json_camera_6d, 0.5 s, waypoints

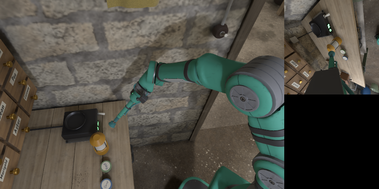R -134 134 829, -61 70 37, 78 47 40, 40. Camera 929, -1 -60 -80
{"arm": {"position": [-0.134, 0.134, 0.829], "rotation": [-0.107, -0.537, 0.837, 0.783, 0.474, 0.404], "gripper": 0.040}}

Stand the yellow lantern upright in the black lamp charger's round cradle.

{"arm": {"position": [-0.160, 0.165, 0.850], "rotation": [-0.070, -0.523, 0.849, 0.757, 0.527, 0.387], "gripper": 0.040}}
